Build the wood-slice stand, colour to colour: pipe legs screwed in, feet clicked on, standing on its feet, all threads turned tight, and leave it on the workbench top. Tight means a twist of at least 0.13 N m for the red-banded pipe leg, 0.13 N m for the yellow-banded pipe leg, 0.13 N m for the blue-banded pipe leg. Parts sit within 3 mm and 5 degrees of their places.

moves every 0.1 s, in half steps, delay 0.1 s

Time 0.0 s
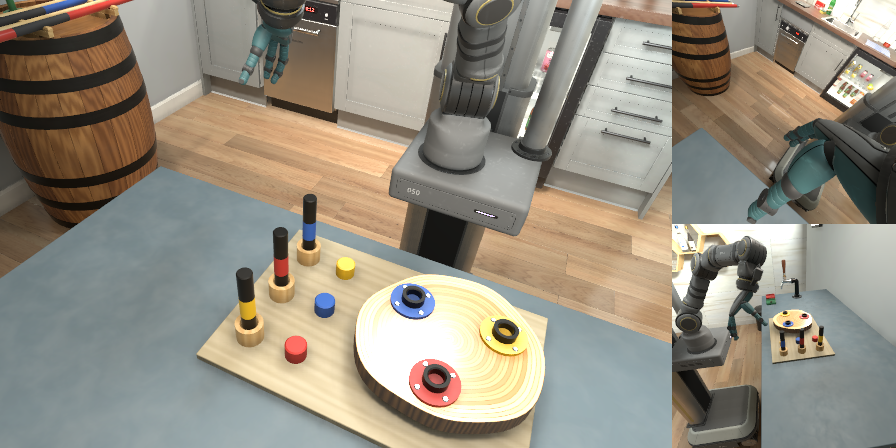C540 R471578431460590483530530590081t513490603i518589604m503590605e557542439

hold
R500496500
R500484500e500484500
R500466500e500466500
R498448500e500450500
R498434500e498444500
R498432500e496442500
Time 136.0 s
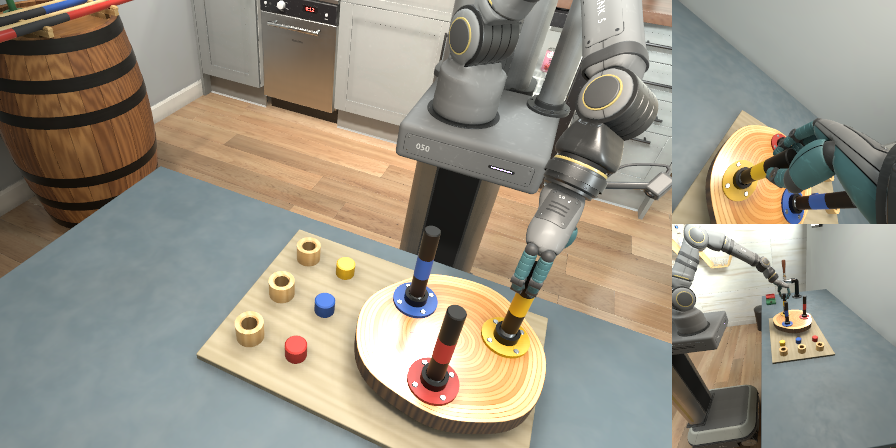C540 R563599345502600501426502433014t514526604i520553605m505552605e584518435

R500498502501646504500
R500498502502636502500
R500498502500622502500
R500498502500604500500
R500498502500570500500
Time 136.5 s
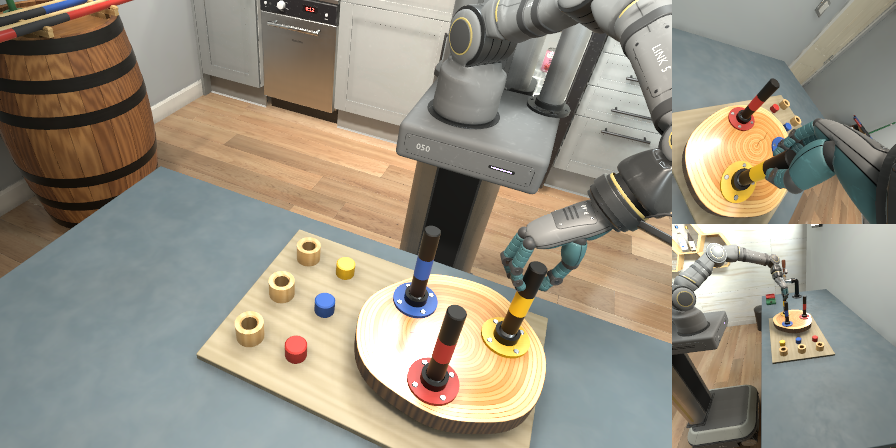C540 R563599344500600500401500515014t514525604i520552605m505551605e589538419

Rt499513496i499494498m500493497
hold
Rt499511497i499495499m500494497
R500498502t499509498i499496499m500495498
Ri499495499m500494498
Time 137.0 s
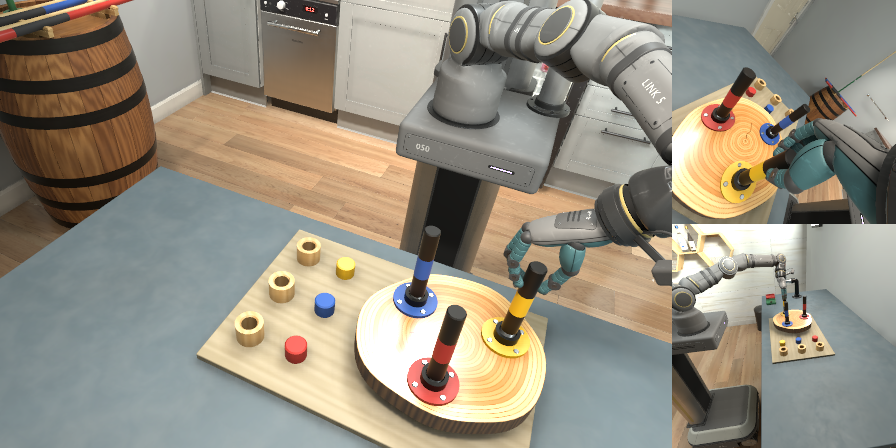C540 R563599344500600500414500551014t513525604i520552605m505552605e584550412

Rt500505499i500498499m500497499
Rt500500499i500500499m499500500
R500498502500480500500t500499500i500501500m500501500
R500498502500450500500t500499500i500502500m500502500
R500498502500420500500t500498500i500502500m500502500
R498498502500394500500t500497500i500503500m500503500
R498498502500374500500t500494500i500507500m500510499
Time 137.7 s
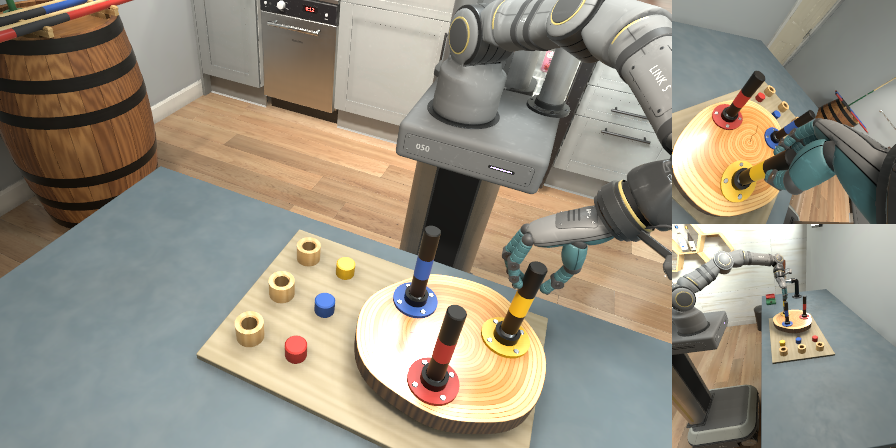C540 R563599344500600500406500533019t514523604i520555605m505554606e588542416

R498500502500362500500t499494500m500508499
R500500504500356500500
R500502504500354500500m500501500
R501502504500354500500
R500502502498364498500
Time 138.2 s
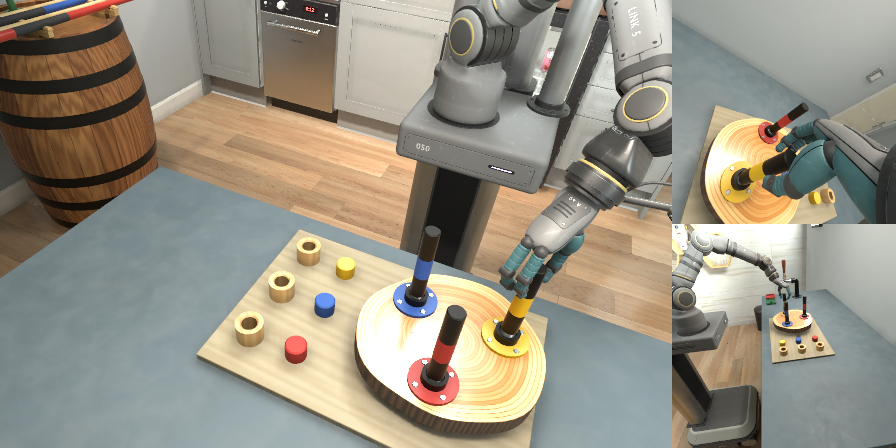C540 R563599344500600501416501445033t513517604i520562605m505563605e587520433

R500500502498378498500
R496498500498390500500
R496498500498394500500
R494498497498394500500
R496496498498388498500
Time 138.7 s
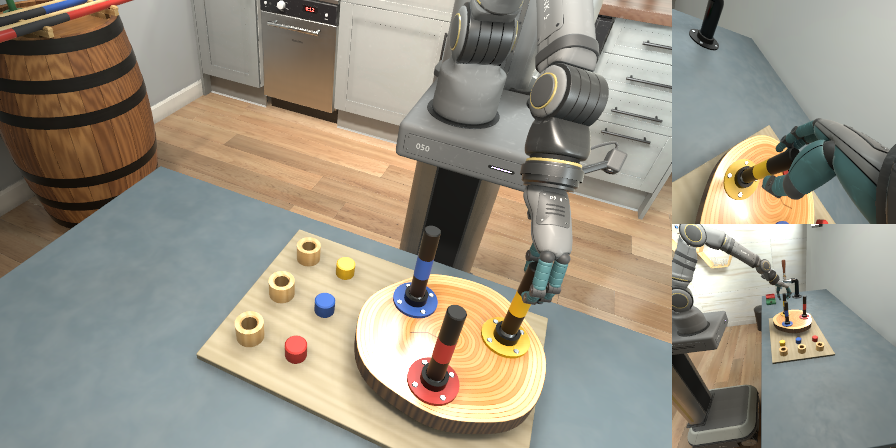C540 R564600345499600501487501401033t513516604i520562605m505562605e567513439

R497494496499378496500e348564489
R497490496499366494500
R495490495499360494500
R494492497499356494500t500505500i500497500m500496500
R494496499501354494500t500510500i500491500m500490500
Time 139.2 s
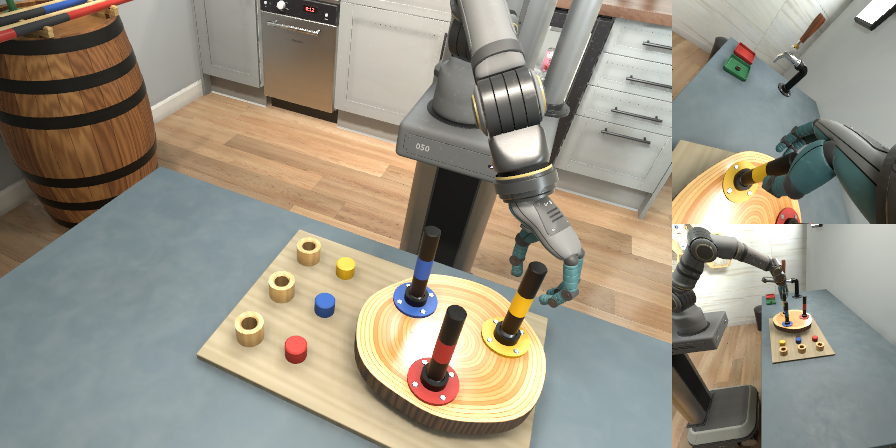C540 R564600345498600501566502425033t513516604i520562605m505562605e540525435

R494500501500370496500t500503500i499500500m500499500
R496502503502412496500t500507499i499498500m500498499
Rt501510497i499497499m500498498
Rt501515496i500492499m500493498
R500500502i500494499
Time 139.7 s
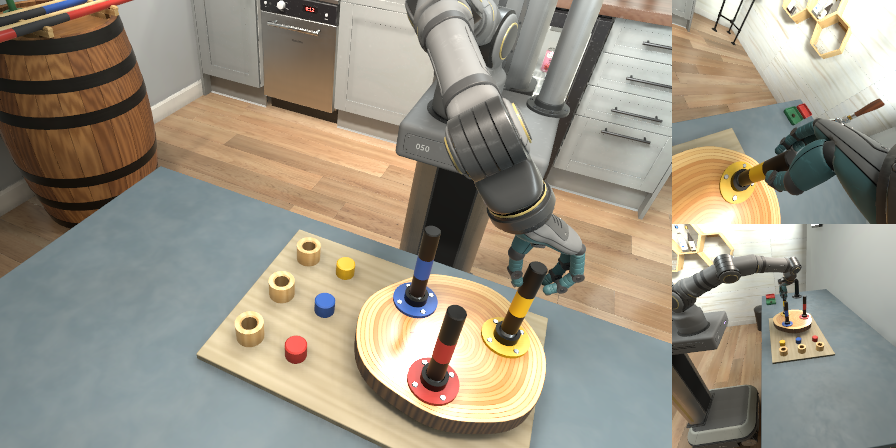C540 R563599344500600500600500492021t513524604i519557605m505557604e538545422

R502500500500500500500i500496499
R502500500500518500500t501512497i499496499m500495499
R502498500500558500500
R502498500500600500500t501513496
R502500500500632500500
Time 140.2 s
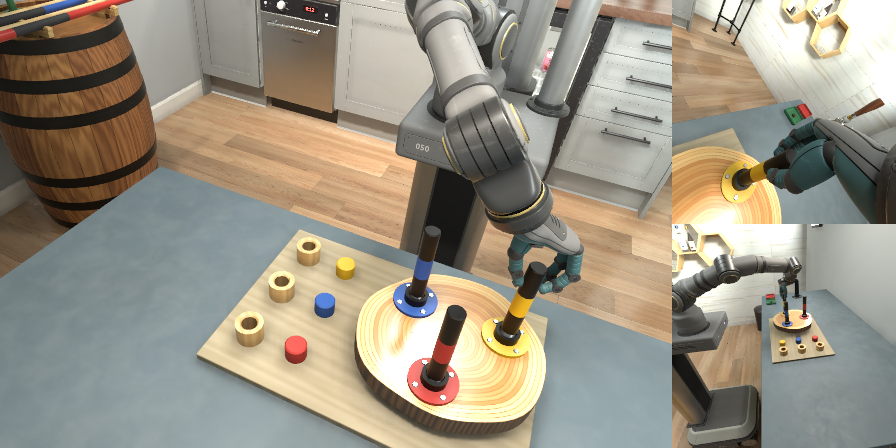C540 R563599345500600500599500486015t513526604i519553604m505553604e537543423

R502500502500644500500
R502502502500646500500
R500502502500642500500
R498502502498632500500
R498500500498622500500
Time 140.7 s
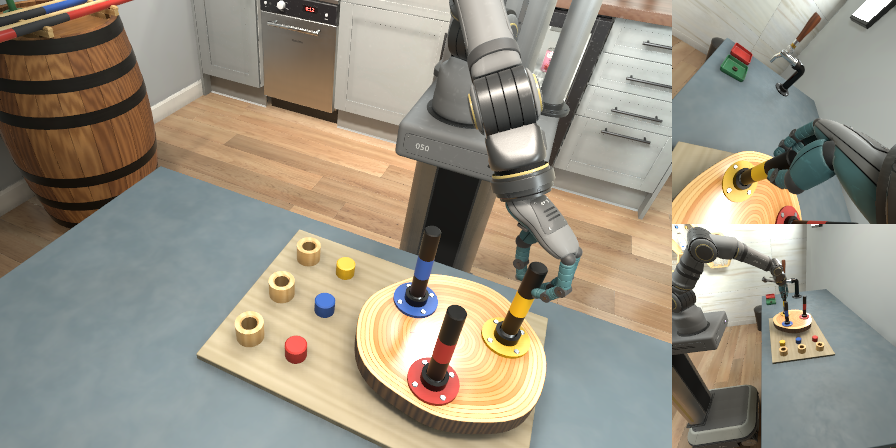C540 R563600345499600501548502412015t512526604i519553604m505554604e544521437

R498500500498614500500e643466504
R498500500498610500500
R498500500498610500500
R496498500498620502500t503511497m500494498
R496498500500632502500
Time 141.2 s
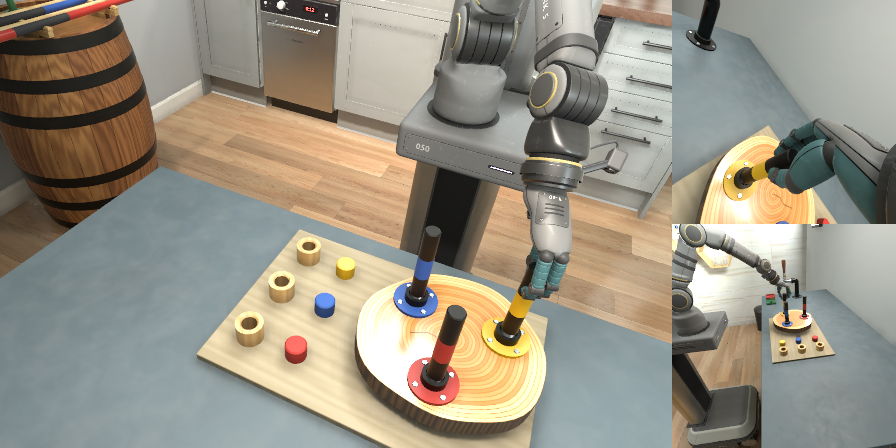C540 R564600345501600501471501404014t512528603i519554605m505555604e571514438

R496498500500642504500
R496498500500648504500
R496498500500648504500
R496498500500646504500
R498498502502636502500
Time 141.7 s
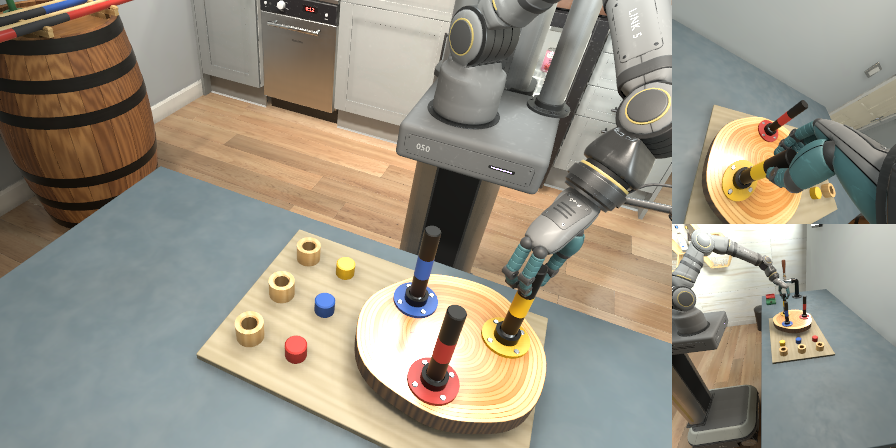C540 R564600344501600500406501467015t514527604i520554605m505554604e589524429

R498498502502622502500
R498500504502604500500
R498500504502572500500
hold
hold
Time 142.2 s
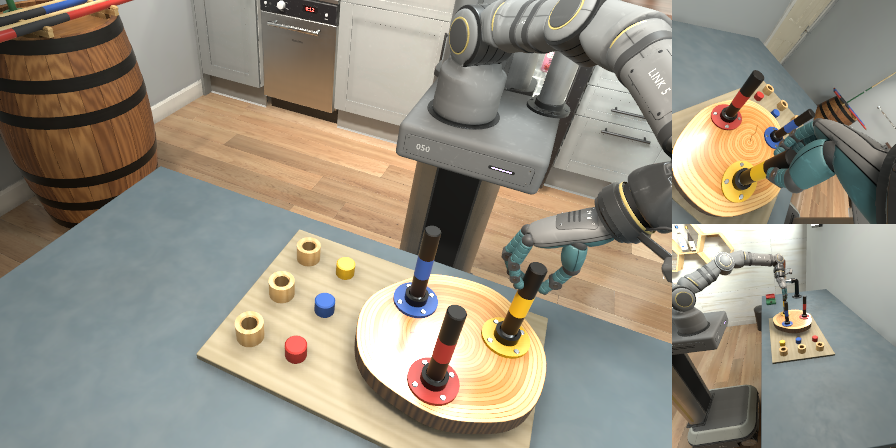C540 R563600344500600500411500545015t513526604i519554605m505554604e585547413

hold
hold
hold
Rt500506498i500498499m500498499
R498498504500494500500t500499500i500501500m500501500
R498498504500470500500
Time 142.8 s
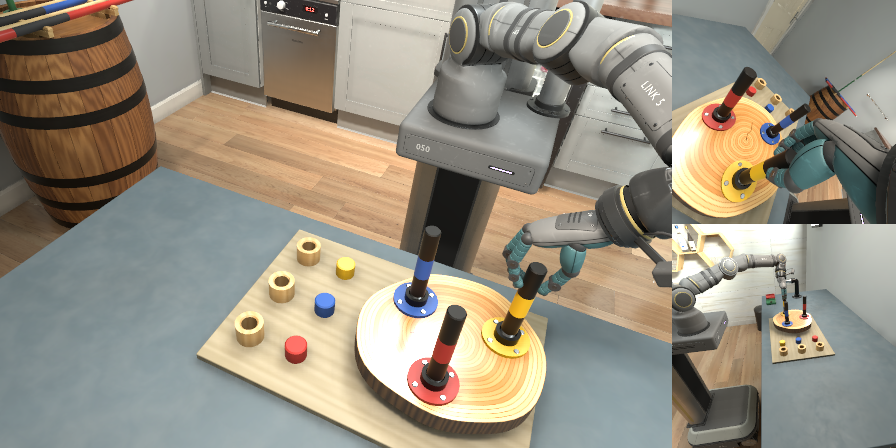C540 R563600344500600500414500551016t514526604i520554604m505554604e583551412

R498498504500440500500t500499500i500502500m500502500
R498498504500412500500t500499500i500503500m500503500
R498498504500388500500t500497500i500504500m500504500
R498498504500370500500t499493500i500506501m500506501
R500498504500358500500t498492500
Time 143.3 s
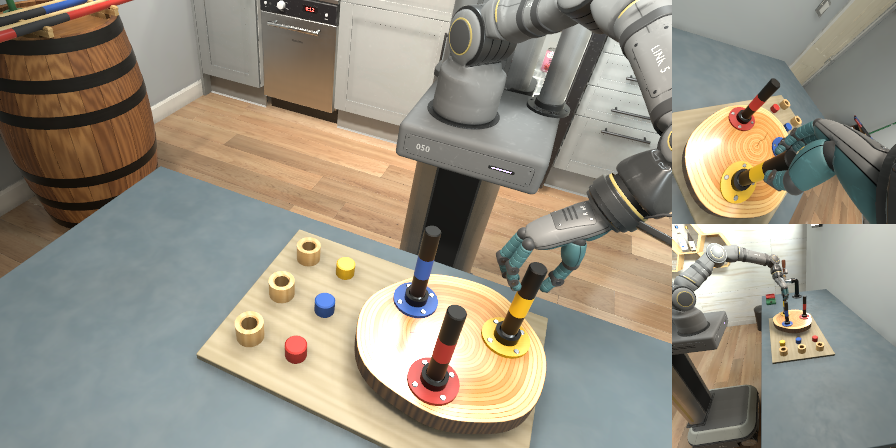C540 R563600344501600500400501506024t514522604i520558605m505558604e590536420

R500500504500354500500t498494500
R502502502500354500500t499498500m500502500
R500502502498358500500i500501500
R500500502498368500500t500501500
R498500502498380500500
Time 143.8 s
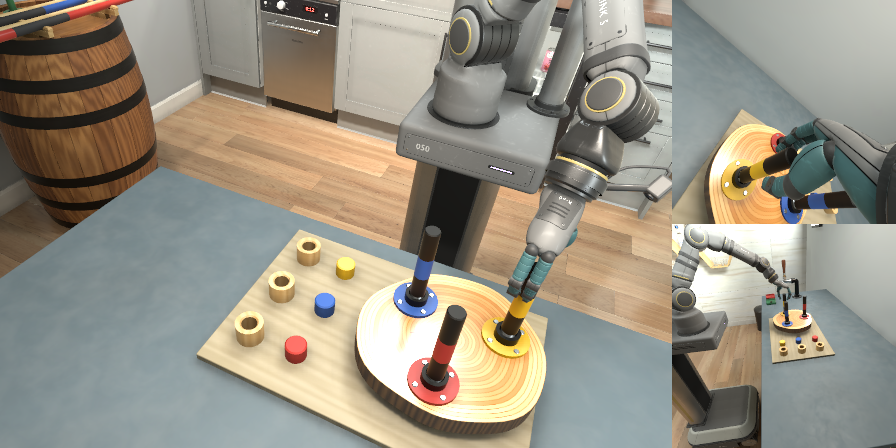C540 R563600345500600501440501420034t513516604i520562605m505562605e583517435

R498498500498390500500
R496498498498394500500
R496496498498394498500
R496494498499386496500
R496492498499374496500
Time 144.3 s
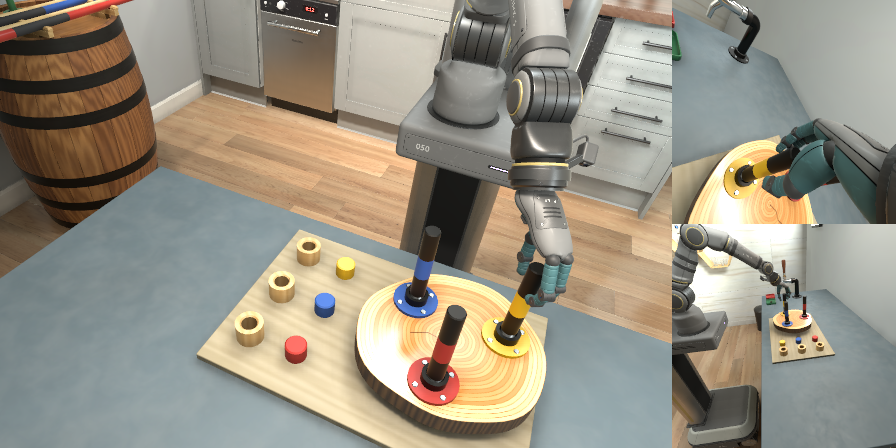C540 R563601345498600502513502401034t513516604i520562605m505562605e560514439

R497488496499364494500e367596471
R495490495499356494500i500499500
R494492497499354494500t500506500i500494500m500494500
R494498499500354496500t500511500i500490500m500489500
R496500501500382496500t500505500i500498500m500498500
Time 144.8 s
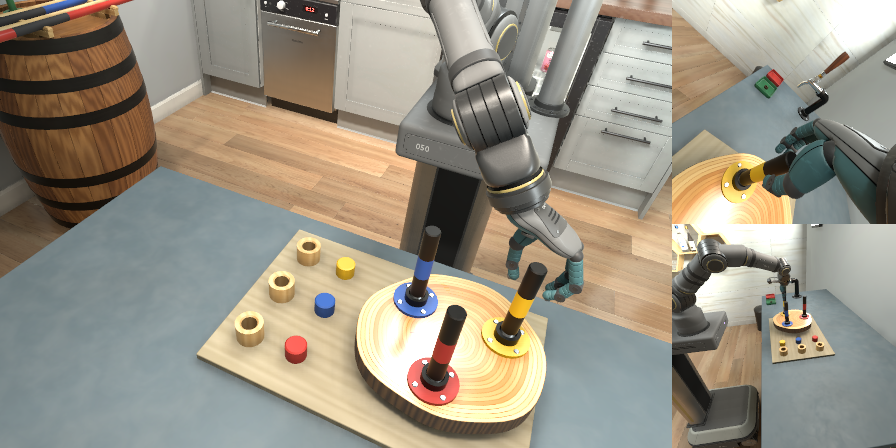C540 R563599345499600500588501453028t513519604i520559606m505560605e536532432

R498502502500426498500t500501500i500498500m500499500
Ri500497500m500497500
Rt500505499i500495499m500496499
R498500502t501511497i499494498m500494498
Rt501515496i499493498m500493498
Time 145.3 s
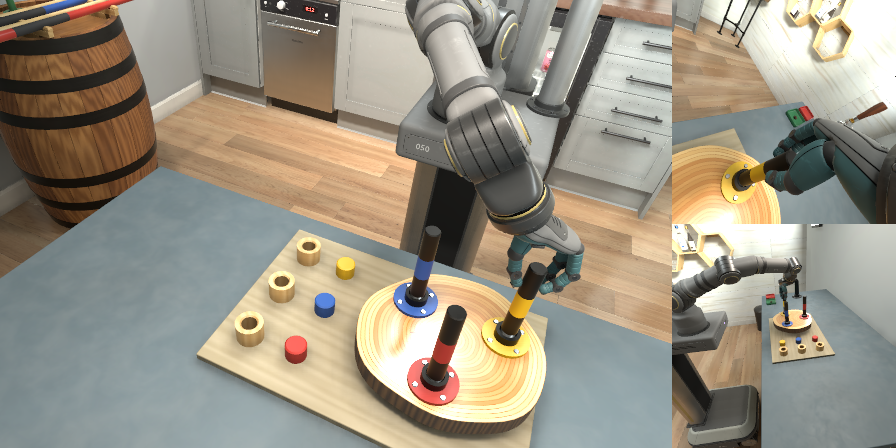C540 R563600345500600500600500493017t513524604i520553605m505554605e538546421

R498498500500528500500m500493497
R500498500500572500500
R500498502500612500500i499494498
R500500502500636500500
R498500502500644500500t501513496m499494498
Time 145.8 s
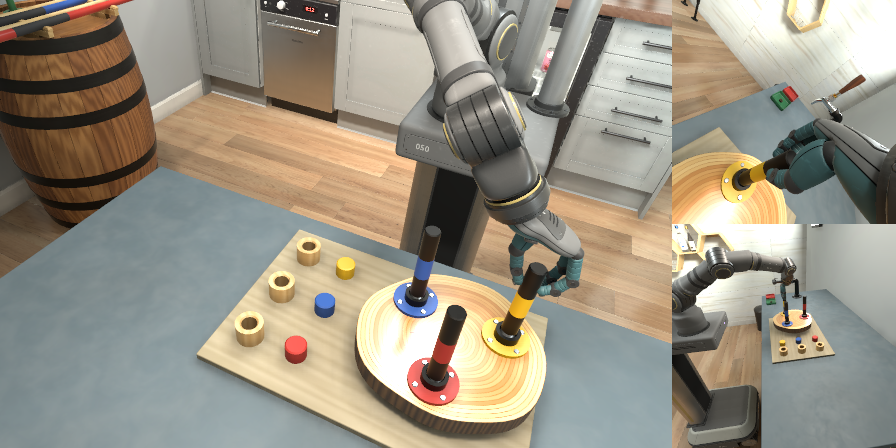C540 R563600345499600500590500457015t513525604i520551605m506553605e535538428

R498502502500646500500
R496502501500638500500
R496502501498628500500
R496500501498616500500
R496500501498610500500e641470501
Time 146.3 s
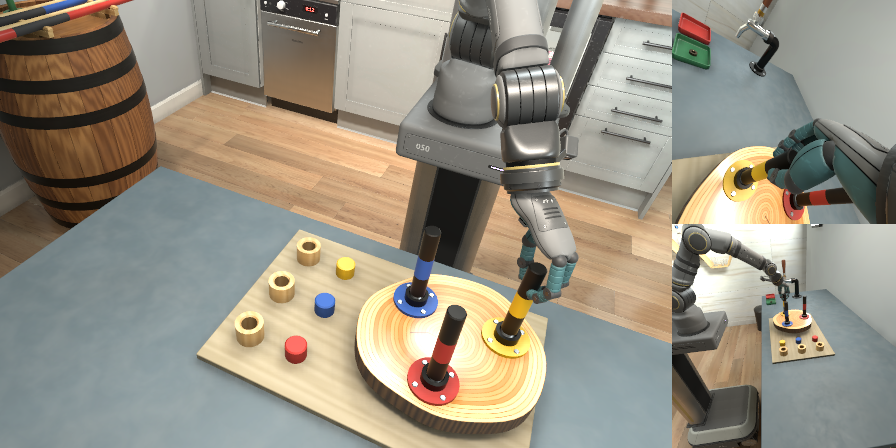C540 R564600345500600501518501402014t512526604i520552605m505554605e551517438

R496498501498608500500
R496498501500612500500
R496498501500624502500t501511497i499492498m500492497
R496498501500634504500
R496498501501642506500
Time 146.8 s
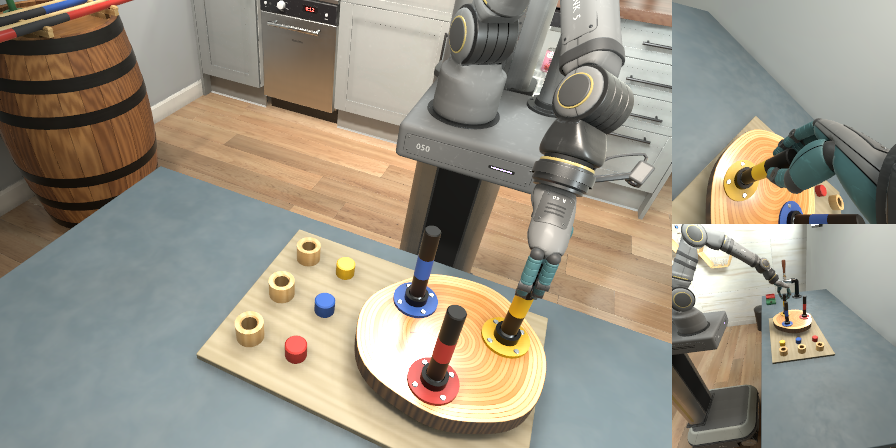C540 R563600345503600501444502417014t513527604i520553605m505554605e577514437

R496498501501646506500
R496498501501648504500
R498498502501644504500
R500498502502632502500t501514496i499495498m500495498
R500498502502620502500
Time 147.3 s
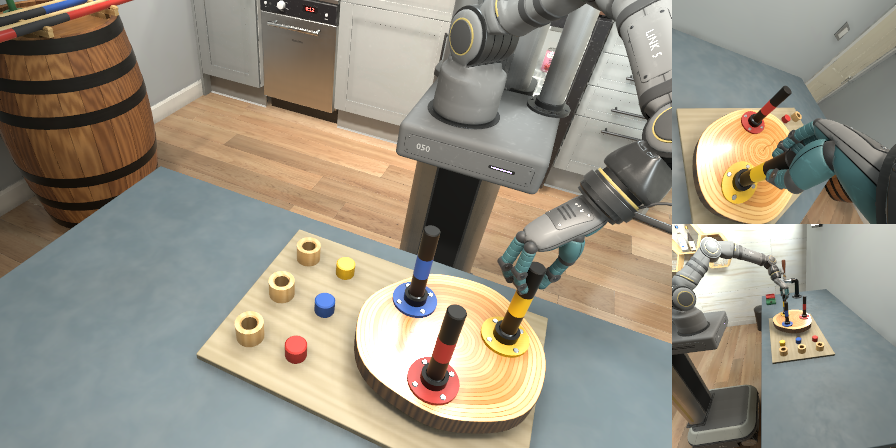C540 R563600344501600499400501502014t512525604i520551605m505552605e590530425

R500500502502594500500
R500500504502558500500
hold
R501498504502508500500
hold
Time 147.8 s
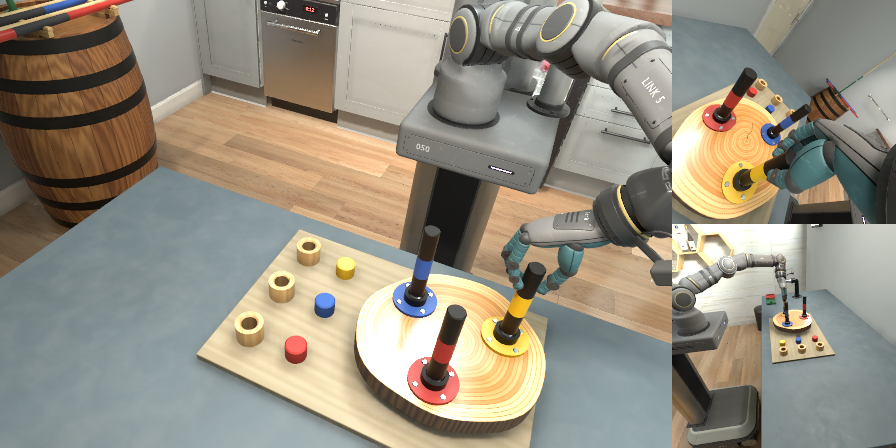C540 R563600344500600499414500551014t512525604i520551605m505553605e584549412

hold
hold
Rt502510497i499496499m500495498
R500498502500494500500t501503499i500499499m500498499
R500498502500468500500t500499500i500501500m500501500
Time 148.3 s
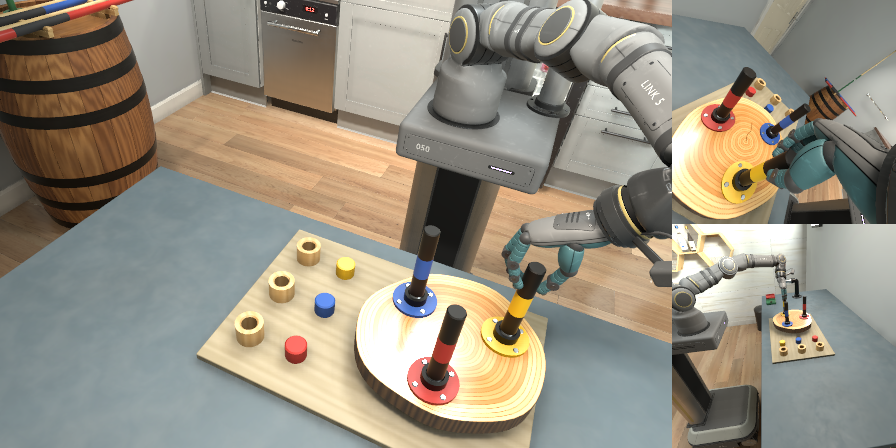C540 R563600345500600500414500551015t512525604i520551605m505553605e584550412

R500498502500436500500t500499500i500501500
R500498504500408500500t500498500i500502500m500502500
R500498504500384500500t500498500i500502500m500502500
R500500504500368500500t499495500i500506500m500506500
R500500504500358500500t500494500i500508500m500507500
